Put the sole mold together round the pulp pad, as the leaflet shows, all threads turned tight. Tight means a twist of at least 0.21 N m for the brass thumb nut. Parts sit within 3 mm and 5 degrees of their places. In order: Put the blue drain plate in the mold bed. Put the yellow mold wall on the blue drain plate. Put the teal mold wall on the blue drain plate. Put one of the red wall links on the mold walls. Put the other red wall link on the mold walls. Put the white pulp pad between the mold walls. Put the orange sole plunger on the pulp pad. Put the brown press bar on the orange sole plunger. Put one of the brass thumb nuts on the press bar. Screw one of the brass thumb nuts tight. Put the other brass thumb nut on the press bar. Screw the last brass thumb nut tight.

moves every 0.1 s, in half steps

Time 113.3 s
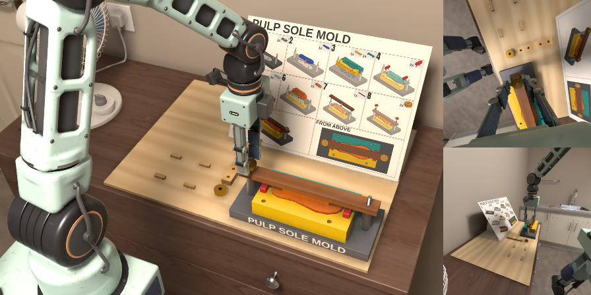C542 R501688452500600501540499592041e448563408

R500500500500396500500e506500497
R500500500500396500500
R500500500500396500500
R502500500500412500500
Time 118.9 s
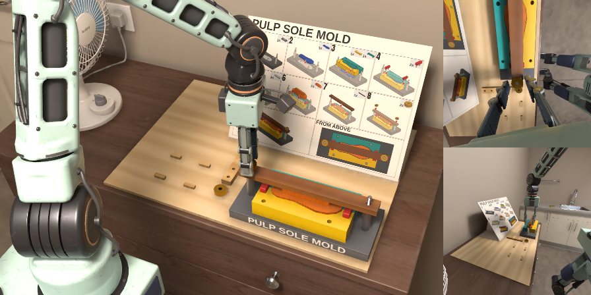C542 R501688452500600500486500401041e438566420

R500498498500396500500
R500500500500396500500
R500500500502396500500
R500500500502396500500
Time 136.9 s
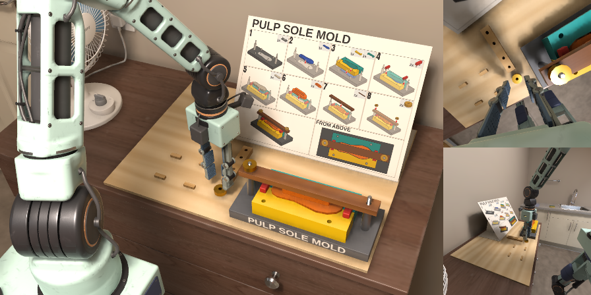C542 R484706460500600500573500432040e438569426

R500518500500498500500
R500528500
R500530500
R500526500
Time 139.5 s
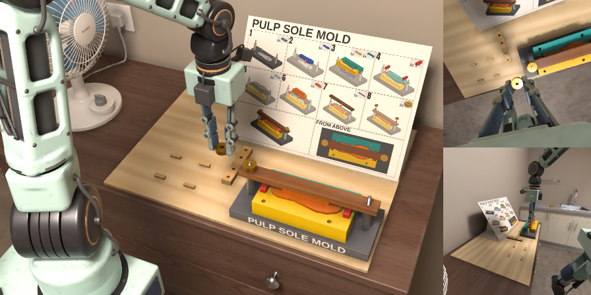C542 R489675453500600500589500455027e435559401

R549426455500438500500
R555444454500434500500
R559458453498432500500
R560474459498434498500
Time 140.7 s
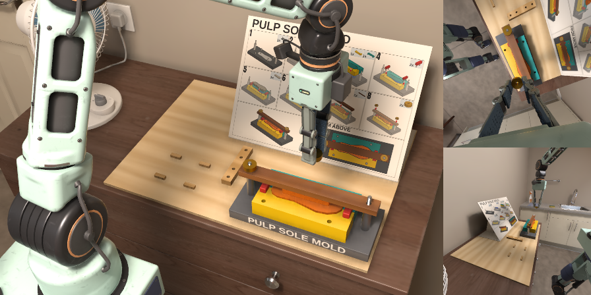C542 R533663428500600500553500585027e453564408

R592536478500432498500
R589542485500436498500
R581546488502444498500
R563546491502456498500e563532489
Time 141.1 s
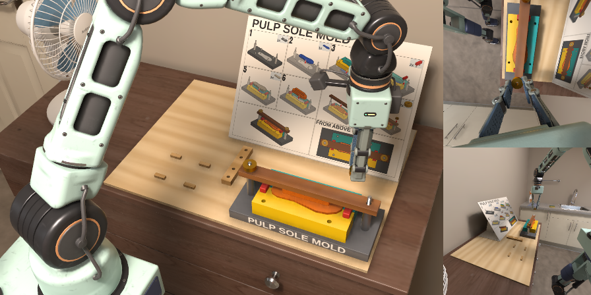C542 R552672424499600500508501600027e470573412

R542546495502472498500e548518473
R520536499501486496500e530508473
R506526501e515502481
R500516502e508502488
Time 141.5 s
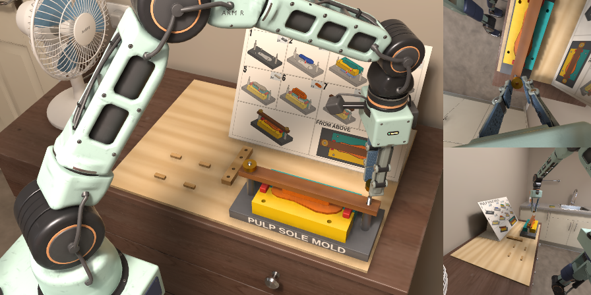C542 R558681423501600500495500600027e478576407

R500508500500500500500e507500491
Re505500491
hold
Re502500489
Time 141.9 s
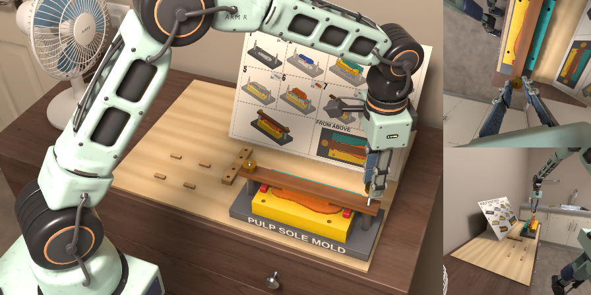C542 R558682423501600500495500600027e479576406

hold
R500500500
hold
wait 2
R498502500e503498493
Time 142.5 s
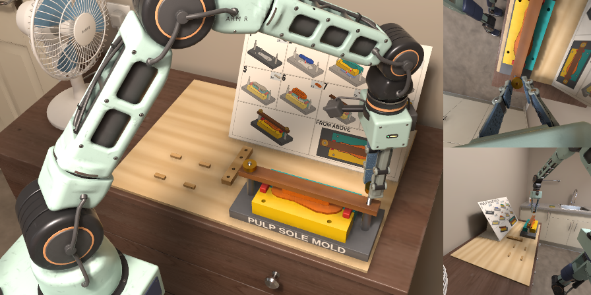C542 R558682424501600500495500600027e479576405

R496504499e504498489
R495506497e504498489
R493508497500500502500e504500489
R495508497e505500493
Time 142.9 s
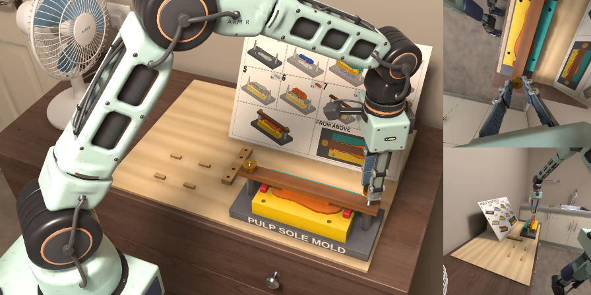C542 R557683423501600500495500600027e480575402

R498510498e504502497
R498510498e502502500
R500510498e502502502
R500510500500502500500e504504501
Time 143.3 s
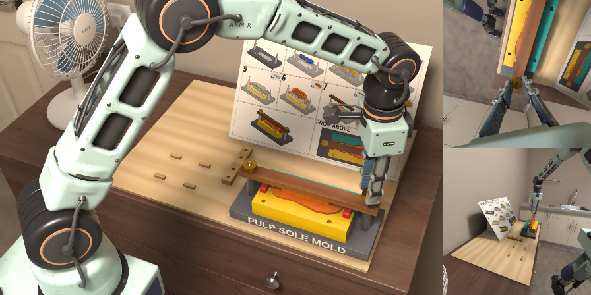C542 R556685423500600500495500600027e480576402

R500510500
R500510500
R500510500
R500510500
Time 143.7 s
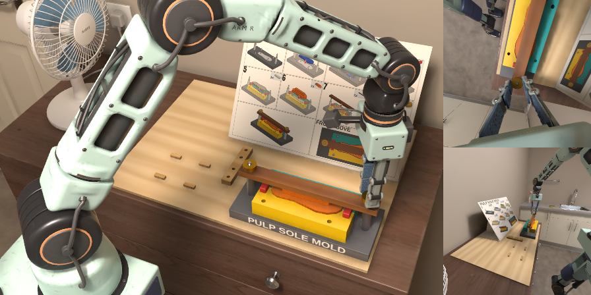C542 R556687423500600500496500600027e481576402

R500500500
hold
hold
hold
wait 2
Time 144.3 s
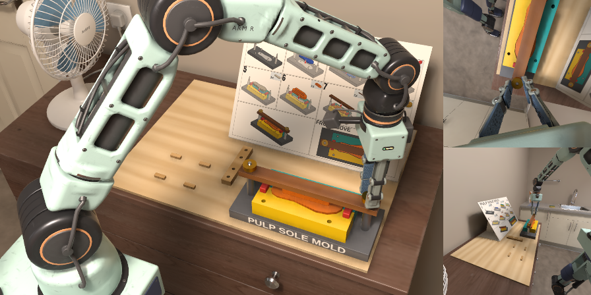C542 R556687423500600500496500600027e481576402

R498500502500522500500
R498500502500548500500
R498500502498578500500
R498500502498598500500
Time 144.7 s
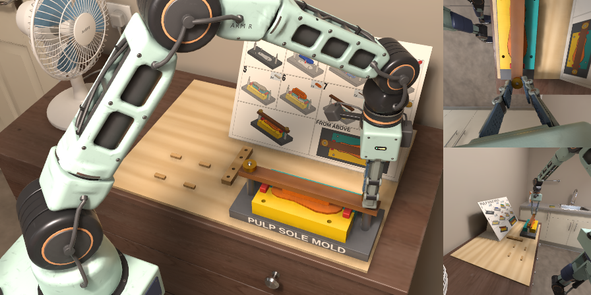C542 R556687423500600500529500596027e480577404

R500500502500608500500
R500500502500608500500
R500500502500610500500
R500500502500610500500e492508534
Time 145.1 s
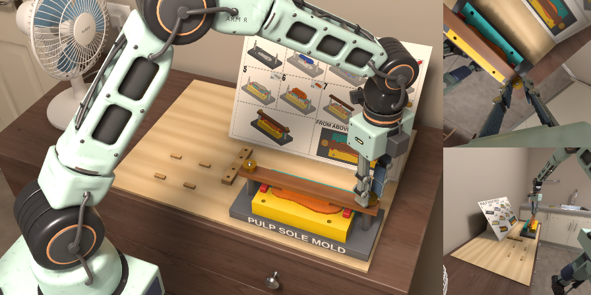C542 R557687423500600500584500554027e479578410

R500500502500610500500
R500500502500608500500
R500500502500608500500
R500500502500608500500
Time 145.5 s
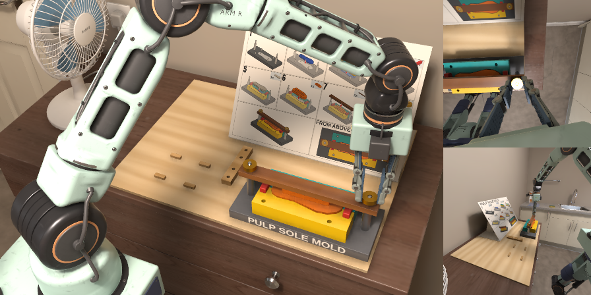C542 R557688423500600500597500475027e477579416

R500500500500610500500
R500500500500610500500e494516536
R500500500500610500500
R500500500500610500500
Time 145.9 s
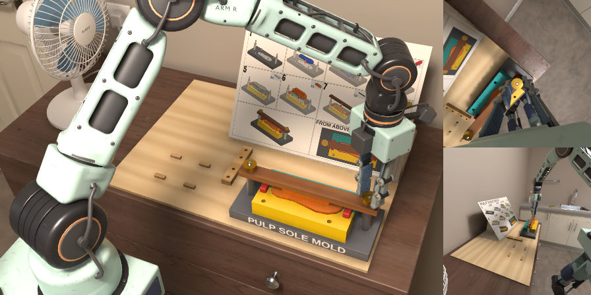C542 R557688423501600500538500407027e475582423

R500500500500608500500
R500500500500610500500
R500500500500610500500e496524535
R500500500500610500500
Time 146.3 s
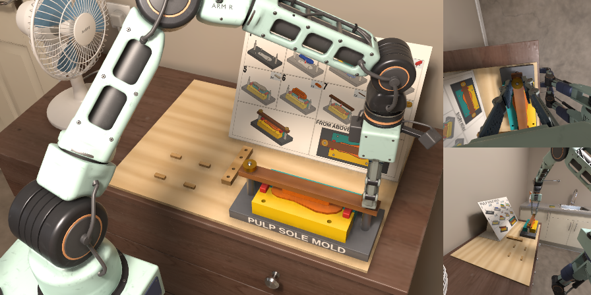C542 R557688423500600500459500409027e474586430

R500500500500610500500
R500500500500610500500
R500500500500608500500e495528531
R500500500500610500500
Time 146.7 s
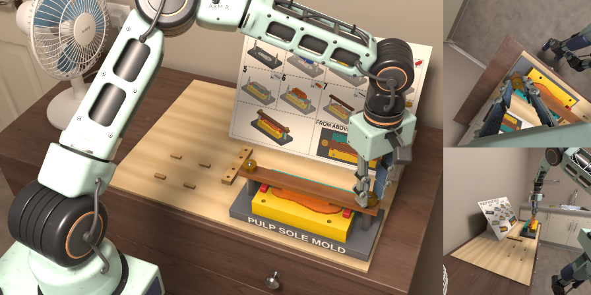C542 R557688422500600500406500467027e473591436

R500500502500612500500
R500500502500610500500
R500500502500608500500e499530529
R500500502500604500500
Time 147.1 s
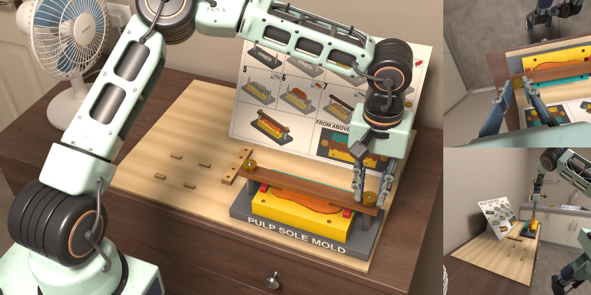C542 R556688422500600500412500548027e472597442

R500500502500586500500
R500498502500562500500
R500498502500534500500
hold
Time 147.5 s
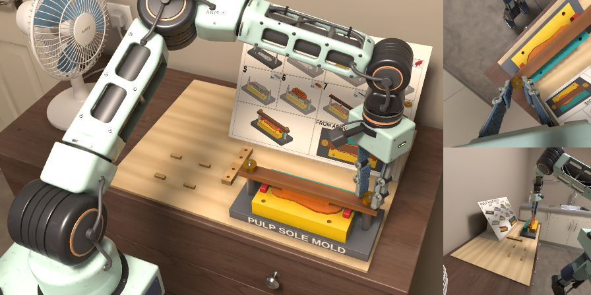C542 R556688423500600500445500583027e472601445

hold
R500500500500500500500
hold
hold
hold
R500500500500500500500
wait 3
R500500500500496500514
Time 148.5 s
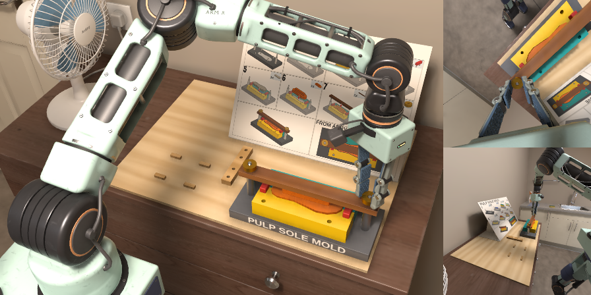C542 R556688423500600500445500584027e472601445

R500500500500476500500
R500500500500454500500
R502498500500428500500
R502500500500406500500e505478481
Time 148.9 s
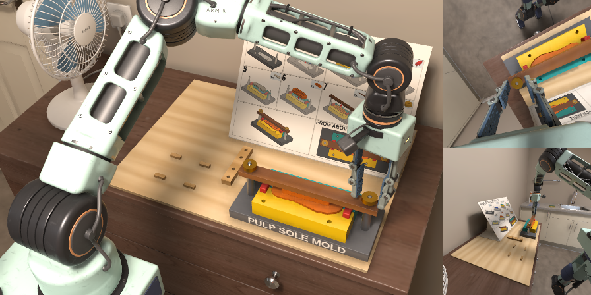C542 R556688423500600500416500554041e472598443

R502500500500396500500
R500500500500396500500
R500498498500396500500
R500500498500396500500e504478475
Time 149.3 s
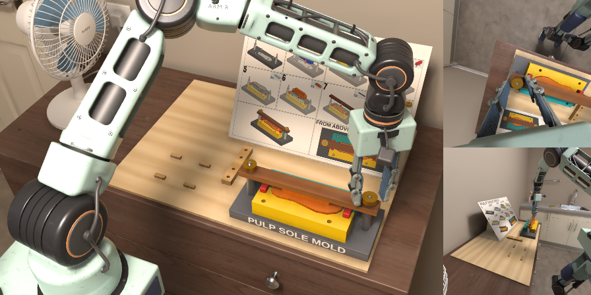C542 R557688422500600500402500479041e473592437

R500500500500398500500
R500500502500396500500
R502498500500394500500
R500500500500396500500
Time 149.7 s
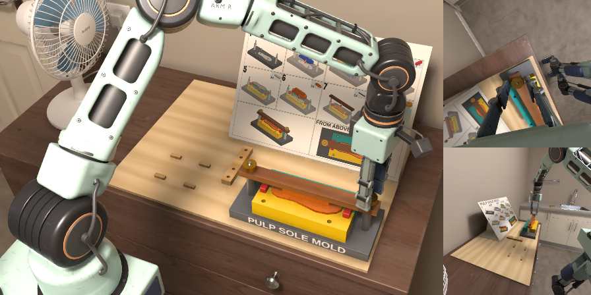C542 R557688422500600500445500417041e474587431

R500500502500396500500e506484475
R500500502500396500500
R500500502500396500500
R500500500500396500500
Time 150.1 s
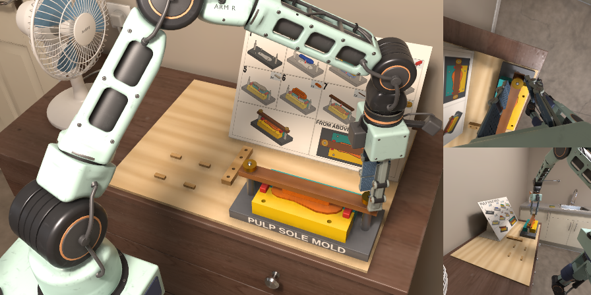C542 R557688423500600500519500402041e475583425

R500500500500396500500
R500500500500396502500e506488475
R498500500500396502500
R498500502500398500500
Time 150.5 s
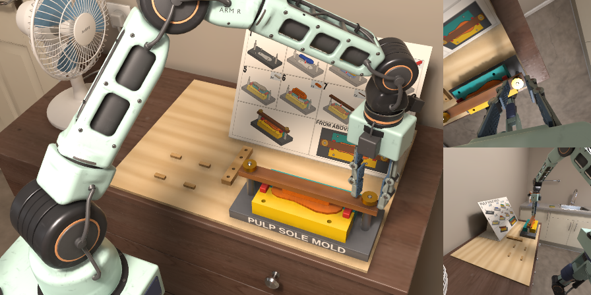C542 R557688423500600500583500444041e477580419

R500500500502398500500
R500500500502396500500
R500500500500396500500e504492477
R498500500500396500500
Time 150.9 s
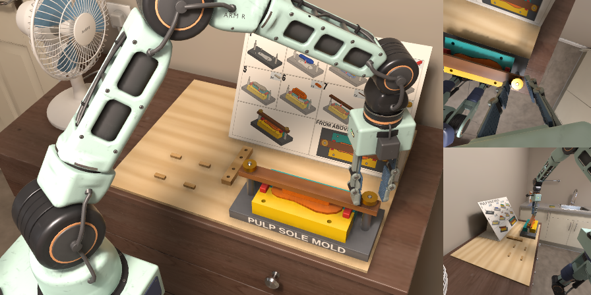C542 R557688423500600500598500519041e478578413

R498500500500398500500
R500498498500396500500
R498500498500396500500
R498500500500396500500
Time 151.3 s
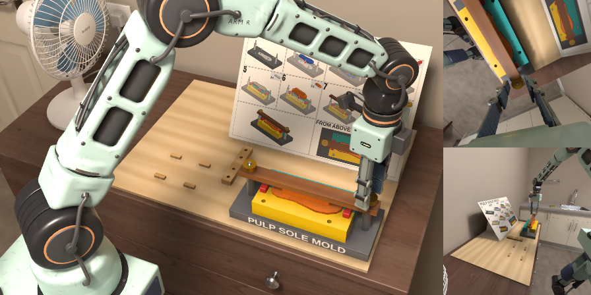C542 R556688423500600500565500576041e480577407

R500500500500396500500e506498479
R500500500500400500500
R500500500500418502500
R500500498500442502500e509498472
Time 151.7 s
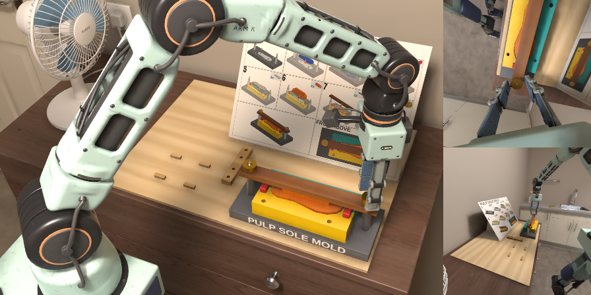C542 R556688423500600499494501600041e481577402

R500500500502470500500
R500500500502490500500
hold
hold
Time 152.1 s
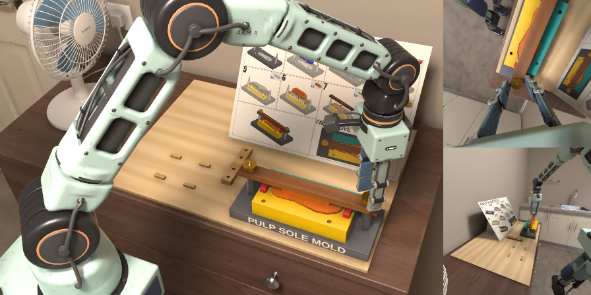C542 R556688423500600500485500599041e482576399

R500500500500522500478
R500500500500548500500
R500500500500574500500
R502500498498594500500
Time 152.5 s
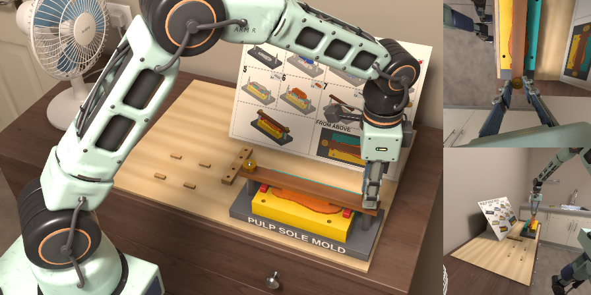C542 R556688423500600500526500596027e482576401

R500500500498602500500
R500500500498604500500
R500500500500602500500
R500500498498604500500
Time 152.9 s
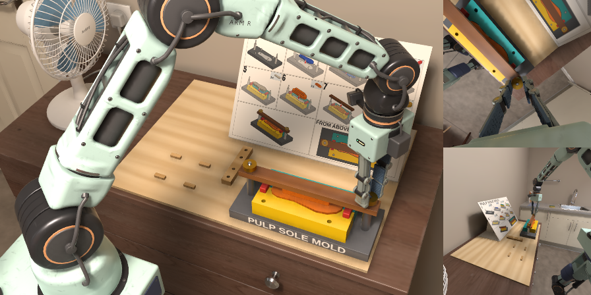C542 R557688423500600500586500550027e480577406

R500500498498604500500
R500500498498604500500e489508532
R500500498498604500500
R500500498498604500500
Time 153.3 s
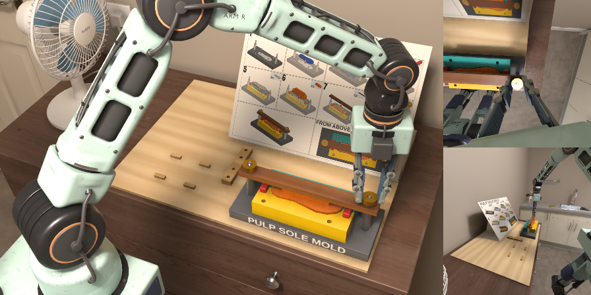C542 R557688423500600500599500485027e478578412

R500500498498604500500
R498500498498604500500
R498500498500604500500
R498500498500604500500
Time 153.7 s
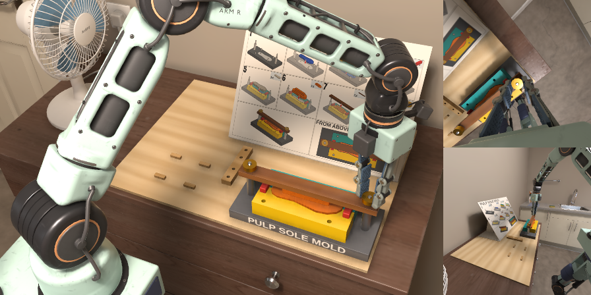C542 R557688423501600500551500414027e477580418

R498500498498604500500e492514536
R498500498498604502500
R498500500500604502500
R498500500500604500500
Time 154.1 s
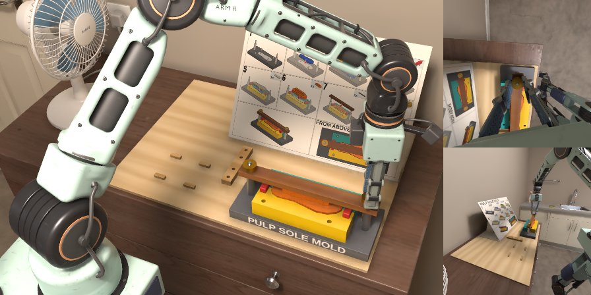C542 R557688423500600500476500403027e476583424

R496500501498602500500e492520534
R498500500500604500500
R498500502500604500500
R498500502500604500500
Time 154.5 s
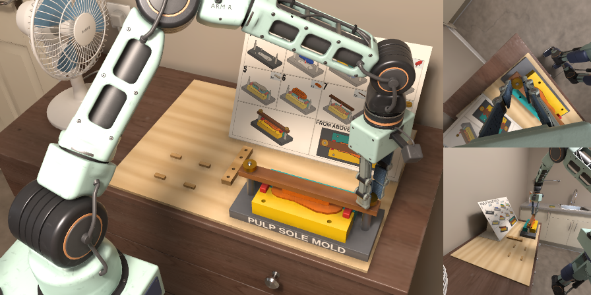C542 R557688422500600500420500440027e474587431

R498500502500604500500e496526533
R498500502500606500500
R500500502500604500500
R500500502500606500500
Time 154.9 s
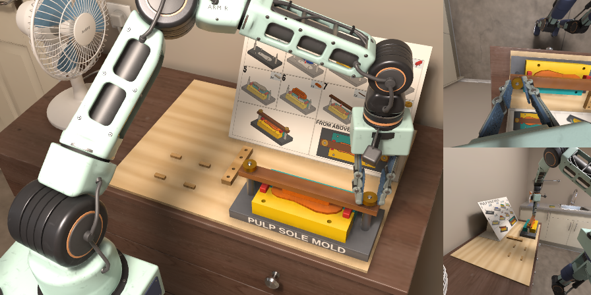C542 R556688422500600500403500523027e473592437

R500500502500604500500
R503500504500600500500e499530527
R502500502500582500500
R502498502500558500500
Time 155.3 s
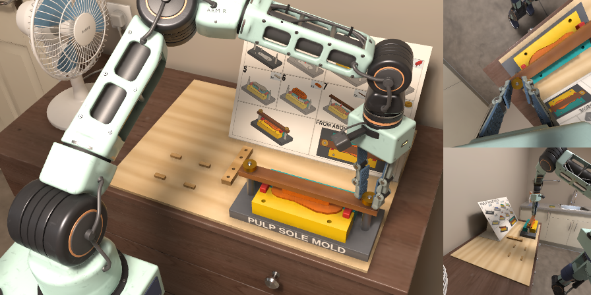C542 R556688422500600500438500578027e472598442

R502498502500532500500
hold
hold
R502498502502478500514
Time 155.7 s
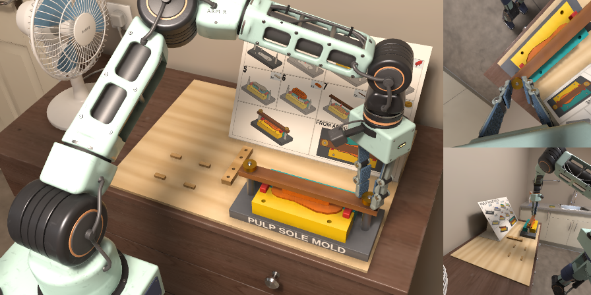C542 R556688423500600499444500583027e472599443

R502500502502452500500
R502500500500424500500e502482486
R502500498500406498500
R500500500500396500500
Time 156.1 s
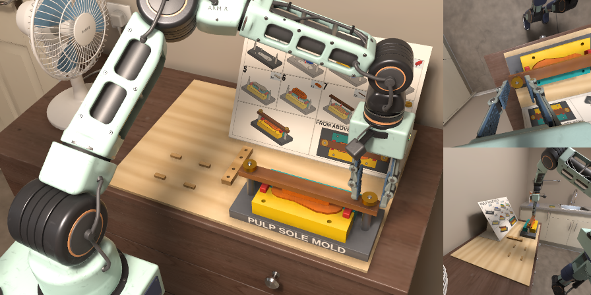C542 R557688423500600500407500538041e473595440

R500500498500396500500
R500500500500396500500e502478475
R500500500500396500500
R498500500500396500500
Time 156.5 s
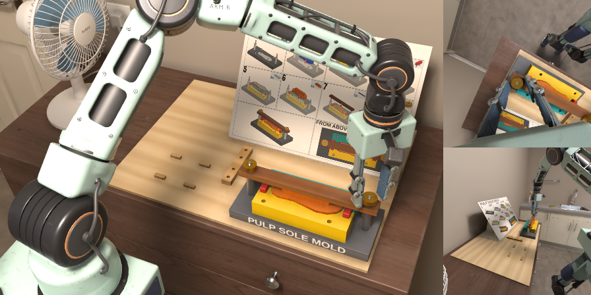C542 R557688423500600500408500462041e473589434

R500498500500396500500
R500500500500396500500
R500500500500396500500e506484475
R500500500500396500500
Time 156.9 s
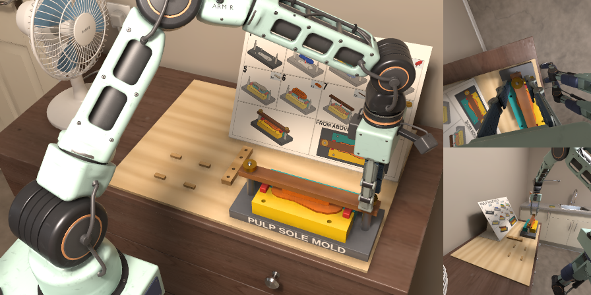C542 R557688423500600499462500408041e474585427

R500500500500394500500
R500500498500396502500
R500500500500398502500
R500500500500398500500
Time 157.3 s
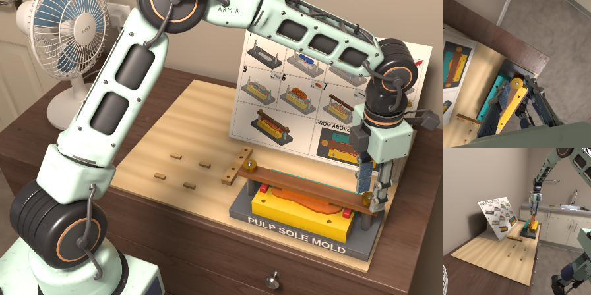C542 R557688423500600500537500407041e476581421

R500500500502396500500
R500500500502396500500e506490477
R500500500500396500500
R498500502500394500500
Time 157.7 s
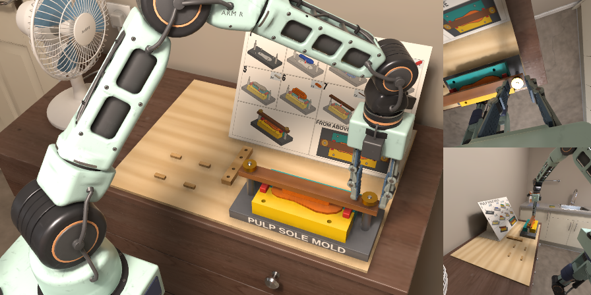C542 R557688423500600500592500461041e478579415

R500500500500396500500
R500500498500398500500
R500500500500398500500
R500500500500396500500
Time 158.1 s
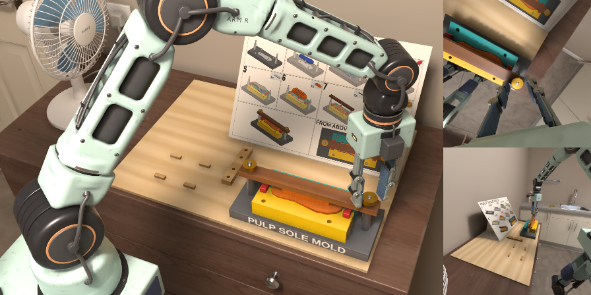C542 R557688423500600500593500536041e479577409

R500500500500398500500
R500500500500396500500
R500500500500396502500e506498479
R500500500500398502500
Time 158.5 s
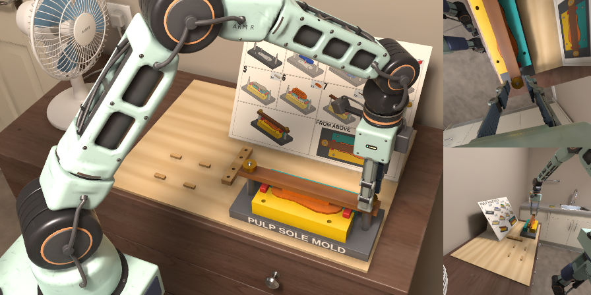C542 R557688423500600499541501591041e481577404

R500500500502400500500
R500498500502416500500
R500498500500440500500
R500500500500468500500
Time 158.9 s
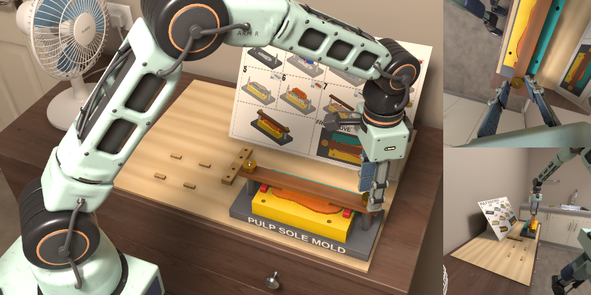C542 R557688423500600500487501599041e483576399

R500502500
hold
hold
R500500500500522500478
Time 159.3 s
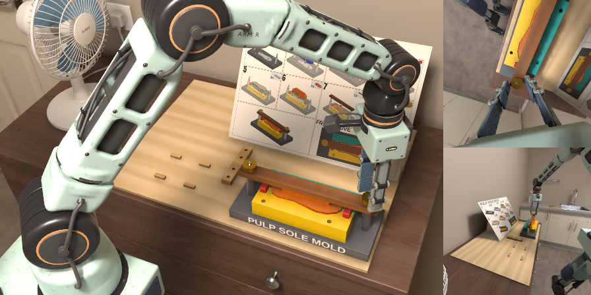C542 R557688423500600500485500599041e483576399

R498500500500548500500
R498500500500574500500
R500500500500594500500
R500500500500602500500
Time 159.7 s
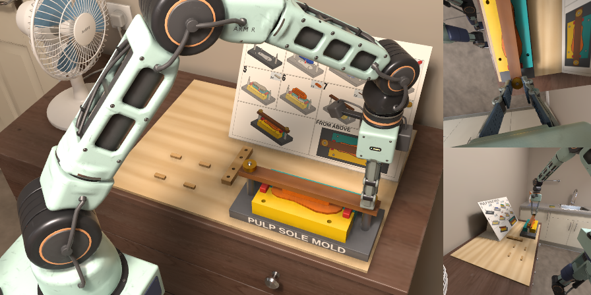C542 R556688423500600500545500589027e481576402

R498500498498602500500
R498500498498604500500
R498500498500606500500
R498500498500606500500
